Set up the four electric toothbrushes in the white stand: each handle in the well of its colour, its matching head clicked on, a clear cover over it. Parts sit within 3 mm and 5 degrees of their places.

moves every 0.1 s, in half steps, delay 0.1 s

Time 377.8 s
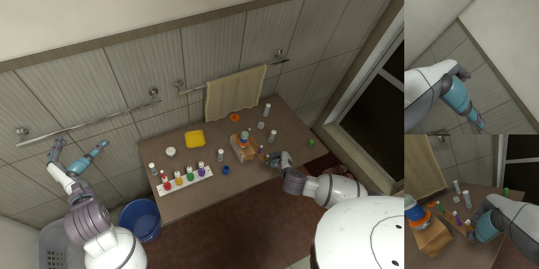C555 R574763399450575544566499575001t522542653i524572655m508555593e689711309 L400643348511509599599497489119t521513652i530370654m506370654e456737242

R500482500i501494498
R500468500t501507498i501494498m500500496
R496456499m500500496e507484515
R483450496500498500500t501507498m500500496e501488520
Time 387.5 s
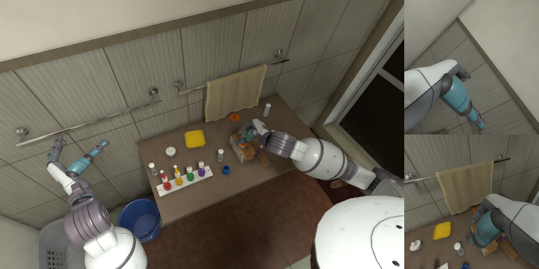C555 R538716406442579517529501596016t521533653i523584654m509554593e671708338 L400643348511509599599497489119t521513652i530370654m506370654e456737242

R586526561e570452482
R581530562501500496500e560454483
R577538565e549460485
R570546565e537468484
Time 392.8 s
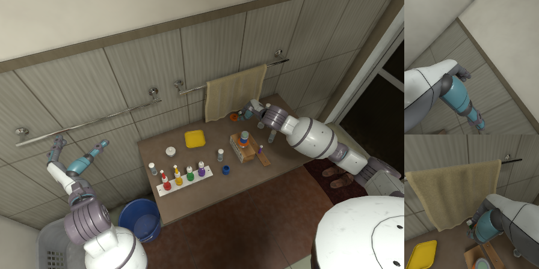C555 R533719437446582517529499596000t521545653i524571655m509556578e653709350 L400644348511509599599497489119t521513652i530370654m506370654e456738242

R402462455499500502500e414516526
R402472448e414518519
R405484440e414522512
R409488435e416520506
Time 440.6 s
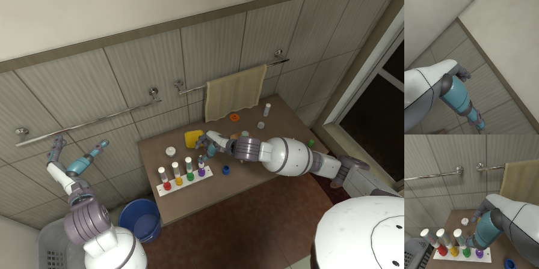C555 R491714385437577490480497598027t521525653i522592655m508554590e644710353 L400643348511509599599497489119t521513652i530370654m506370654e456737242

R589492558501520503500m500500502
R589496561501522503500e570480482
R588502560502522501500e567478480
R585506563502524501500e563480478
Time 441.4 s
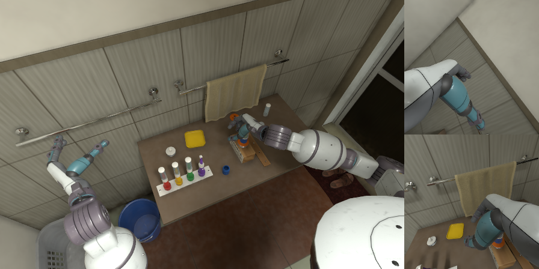C555 R528714412433574511512496599027t521525653i522591654m508554593e671701344 L400643348511509599599497489119t521513652i530370654m506370654e456737242

R583520564502524501500e540488477
R583522566503526502500e535490478
R583524564502526504500e529492479
R583526564501524503500e526494479
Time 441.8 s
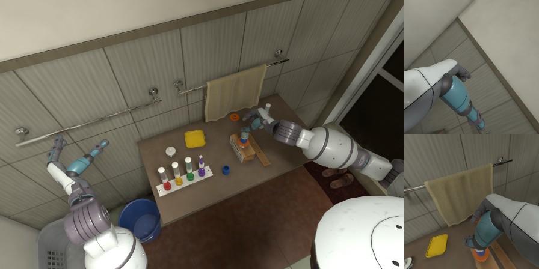C555 R545718426435572523530496595027t521525653i522591654m508554593e679699339 L400643348511509599599497489119t521513652i530370654m506370654e456737242

R580526564501524503500e520496482
R580528564502526501500e514498483
R580530564502526501500e510502485
R577534565501524503500e506506487
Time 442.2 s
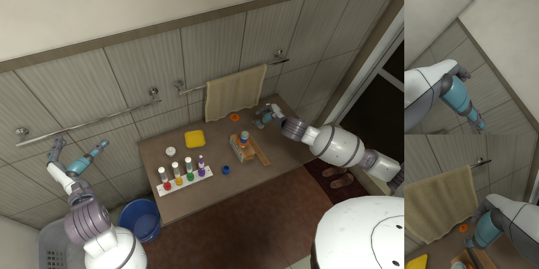C555 R563724440438571534546497589027t521525653i522591654m508554593e683698336 L400643348511509599599497489119t521513652i530370654m506370654e456737242

R577536565501524503500e501510491
R574536565503526502500e496514492
R573536564503526502500
R568538563502524501500
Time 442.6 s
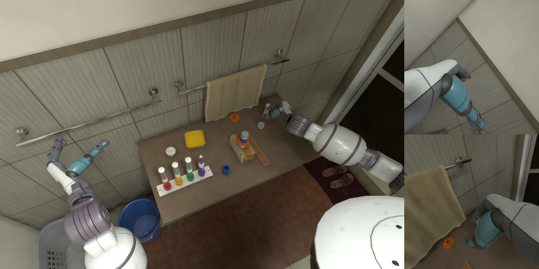C555 R579732455443569545561498579027t521525653i522591654m508554593e682700334 L400643348511509599599497489119t521513652i530370654m506370654e456737242

R565540561501522503500
R553538553501520503500e481518504
R542534545502516501500
R527528538503512499500
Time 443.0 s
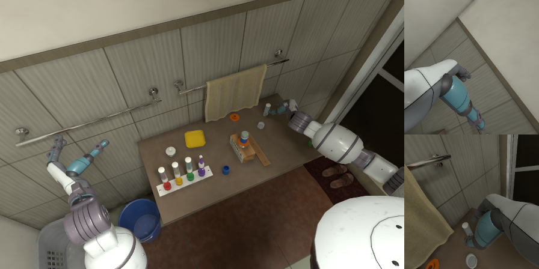C555 R592740467449568553572500570027t521525653i522591654m508554593e679704334 L400643348511509599599497489119t521513652i530370654m506370654e456737242

R514524529500508500500
R504518519500506500500
R497514512
R494510505
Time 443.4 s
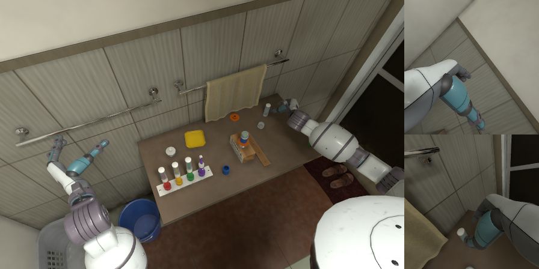C555 R594744473451567556575500566027t521525653i522591654m508554593e674707336 L400643348511509599599497489119t521513652i530370654m506370654e456737242

hold
hold
hold
R493508507
R487518515
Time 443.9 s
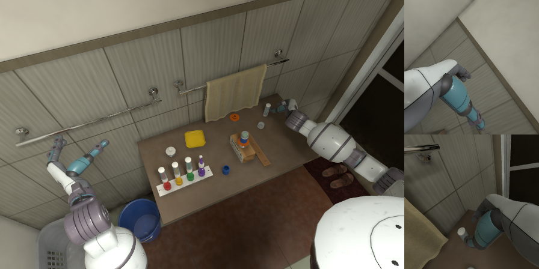C555 R594745474452567556575499566027t521525653i522591654m508554593e673708336 L400643348511509599599497489119t521513652i530370654m506370654e456737242

R480528523
R478532526t500502500i500499500e464512517
R479530524t500505500i500496500
R483522522t500505500
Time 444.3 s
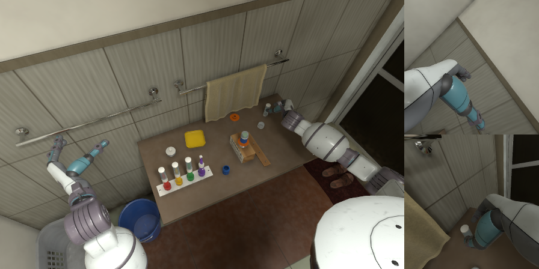C555 R589751479452567556575500566026t521526653i522591654m508554593e666710339 L400643348511509599599497489119t521513652i530370654m506370654e456737242

R489520512t500505500i500496500
R494508508t500504500i501496500
R498502503t500504500i501496500
Rt500504500i501496500
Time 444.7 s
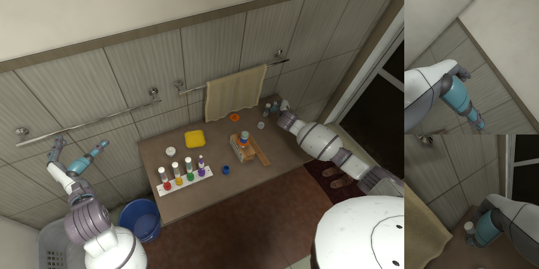C555 R587754481452567556575500566018t522532653i523586655m509554593e663712340 L400643348511509599599497489119t521513652i530370654m506370654e456737242

Rt500504500i500496500
Rt500504500i500496500
Rt500504500i500496500
Rt499504500i500496500
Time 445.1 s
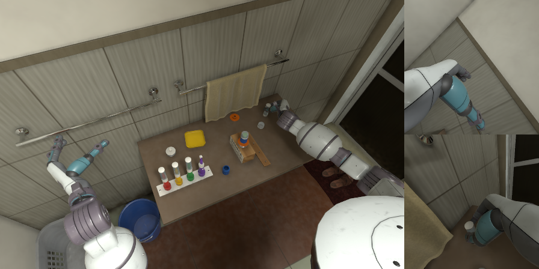C555 R587754481452567556575499566011t522536654i523581655m509554593e663712340 L400643348511509599599497489119t521513652i530370654m506370654e456737242

Rt500502499i500499499
R500492500t500505498i500495498m500500498
R500484500t501509497i501492498m500499496
R495472497500498500500
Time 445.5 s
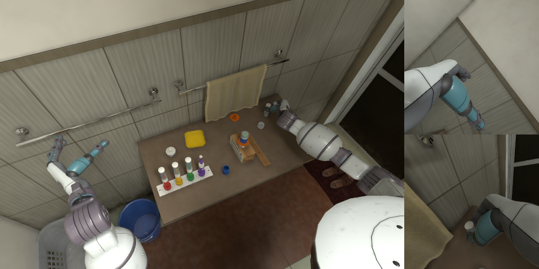C555 R587752481452567556575499566009t522537653i523580654m509554591e663711340 L400643348511509599599497489119t521513652i530370654m506370654e456737242

R487466487m500500496
R475458476500496500500i501492498m500500496e514490500
R463452462m500500496e516490501
R451444452500494500500m500500496e513492499
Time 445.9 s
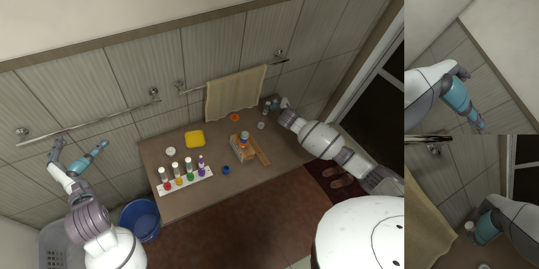C555 R583744476451567555574499567008t522538653i523580654m509554586e666710340 L400643348511509599599497489119t521513652i530370654m506370654e456737242

R442440443500492500500e509494497
R437436440500492500500m500500496e506494499
R435442436500492500500e502498501
R431444434500490500500m500500497e496502502
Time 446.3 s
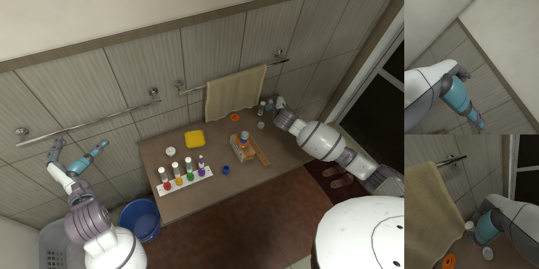C555 R570731463448567553570499571009t522538653i523580654m509554582e667709340 L400643348511509599599497489119t521513652i530370654m506370654e456737242

R430446433497490501500m500501498e492504504
R430448433497490501500e485504507
R428452432500490500500e482506509
R429454430500490500500m500501499e477510509
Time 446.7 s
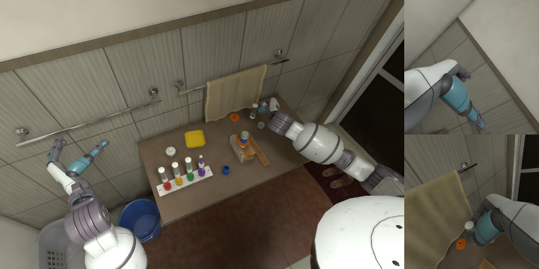C555 R556720449445567549566499575009t522538653i523580654m509555580e664710341 L400643348511509599599497489119t521513652i530370654m506370654e456737242

R428456429500490500500e470512509
R425456429499490502500e463512511
R425460429499490502500e459514513
R426464428498490499500e455518513
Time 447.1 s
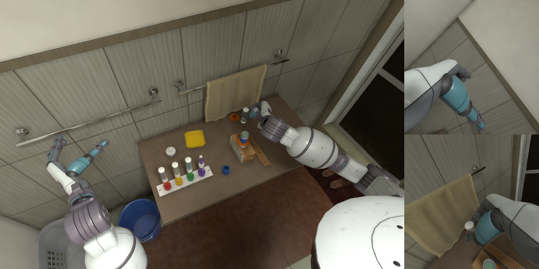C555 R541711433441567545561499580009t522538653i523580654m509555579e657713343 L400643348511509599599497489119t521513652i530370654m506370654e456737242

R426464428500490500500e450518512
R426466428500490500500e446516512
R424474426498490499500e442518511
R424472426500490500500e436518512
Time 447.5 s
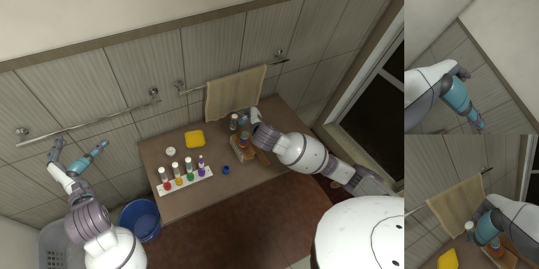C555 R525704417439567541555499584009t522538653i523580654m509555579e646717345 L400643348511509599599497489119t521513652i530370654m506370654e456737242

R424476426499490502500e434518511
R423482425499490502500e431518509
R423482425500490500500e429518505
R424488424500490500500e427518501
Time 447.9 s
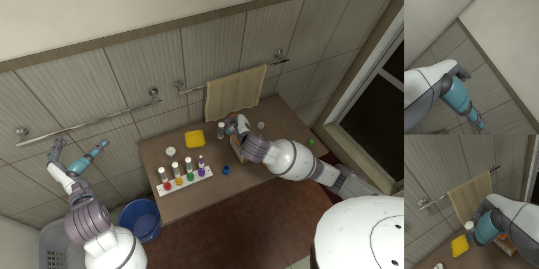C555 R509699401436567537549499587009t522538653i523580654m509555579e631721347 L400643348511509599599497489119t521513652i530370654m506370654e456737242

R424492426500490500500e428516499
R431500434498490499500e436516495
R442506443498492499500e445514492
R456512455499494502500e464512490
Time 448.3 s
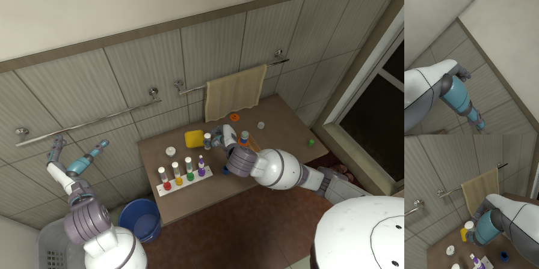C555 R495699386434568533544499590009t522538653i523580654m509555579e617724346 L400643348511509599599497489119t521513652i530370654m506370654e456737242

R468516469499496502500
R484516484
R495516494500498500500
R498510499
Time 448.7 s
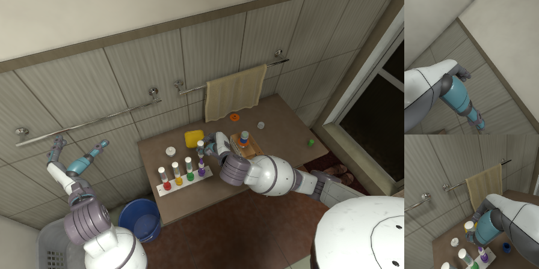C555 R490702382433567532542499591009t522538653i523580654m509555579e615726344 L400643348511509599599497489119t521513652i530370654m506370654e456737242

hold
hold
hold
R500508500502500501500
R500518500
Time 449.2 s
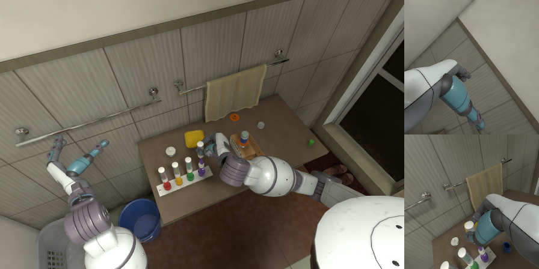C555 R490703382433567532542499591009t522538653i523580654m509555579e615726343 L400643348511509599599497489119t521513652i530370654m506370654e456737242

R501532498
R502542501e521508487
R502552501e523508487
R500554500e523510484
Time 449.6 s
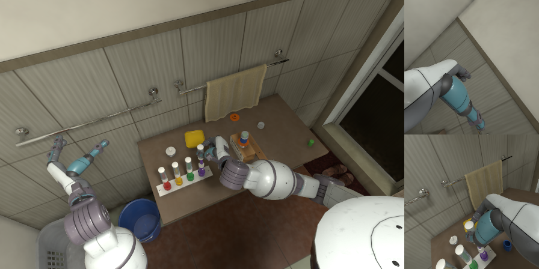C555 R490711382433567532542498591009t522538653i523580654m509555579e619728341 L400643348511509599599497489119t521513652i530370654m506370654e456737242

R499552497e520510482
R500544500e517508482
R500538500e515508486
R500530500e510506490
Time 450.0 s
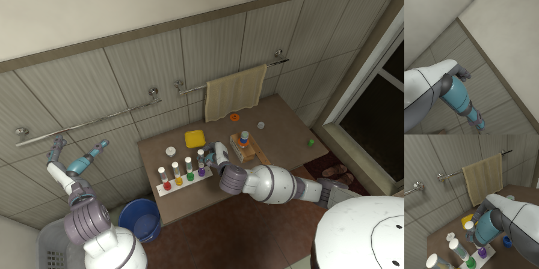C555 R490721382433567532542499591009t522538653i523580654m509555579e622730337 L400643348511509599599497489119t521513652i530370654m506370654e456737242

R500522500e507504493
R500514500e505502496
R500512500
R502510501
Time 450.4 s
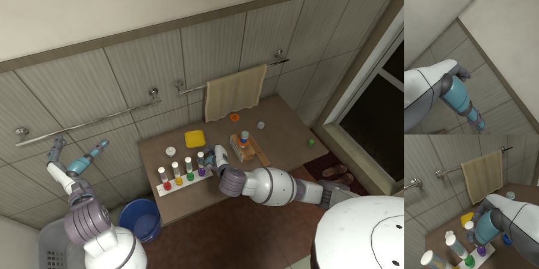C555 R490725382433567532542499591009t522538653i523580654m509555579e624731336 L400643348511509599599497489119t521513652i530370654m506370654e456737242

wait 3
R500500500t501505499i501494499
Rt500502500i500498500
Rt500499500i500501500
R500498500
R504494498t500499500i500501500
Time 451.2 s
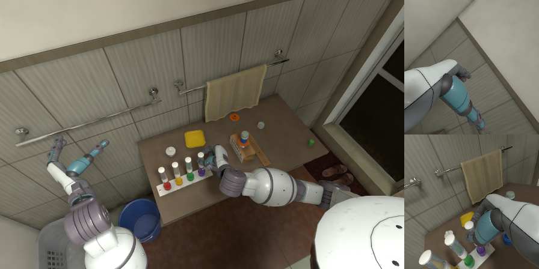C555 R490725382433567532542499591011t522536653i523581655m509555579e624731336 L400643348511509599599497489119t521513652i530370654m506370654e456737242

R508490496i500501500
R518482491t500497500i499503500
R527472489t500492500i499507500m500499504
R533460494t500490500i499509500m500499508e522488510
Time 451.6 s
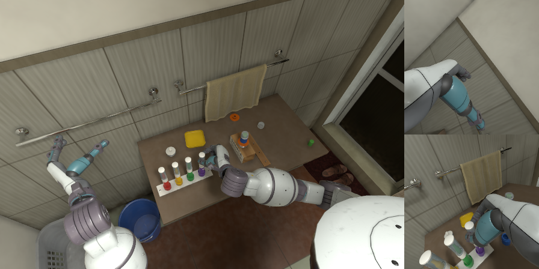C555 R493722381433567532542499591014t521535653i523583655m509555579e626731336 L400643348511509599599497489119t521513652i530370654m506370654e456737242

R537450503t500498500i500500501m500498509e524482519
R542438517t500498500i500501500m500500508e526476525
R545432526t500497500i500502500m500500506e526472530
R543430532t500492500i499508499m500500503e525470531
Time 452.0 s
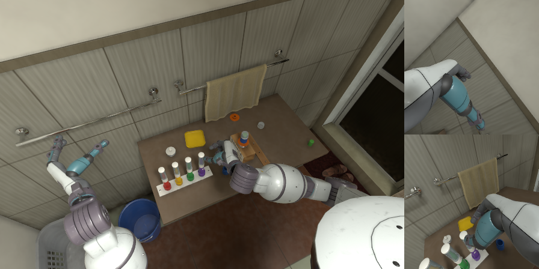C555 R502709383432566532542499591023t521528653i522589655m509554590e632726341 L400643348511509599599497489119t521513652i530370654m506370654e456737242

R540436530t500490500i499510500m500501503e521470529
R535446524i499507500e517476524
R528456516e514480519
R519470511
